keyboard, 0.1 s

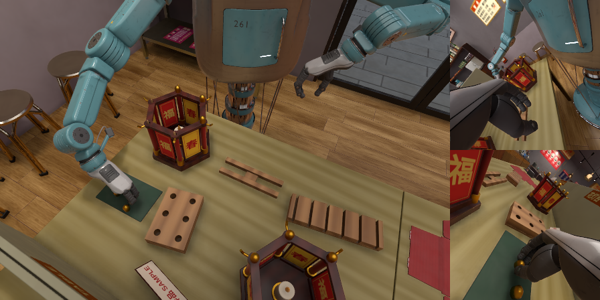R -268 674 334, 0 100 0, 78 0 -62, 12, tips 15 34 125, 24 61 126, 6 60 126. L 259 467 566, 0 100 0, 100 0 5, 30, tips 15 -25 125, 24 -69 125, 7 -69 125. Base. Camera 1500, 2 80 60, 100 -3 0

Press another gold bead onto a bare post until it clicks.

R> r3 x12
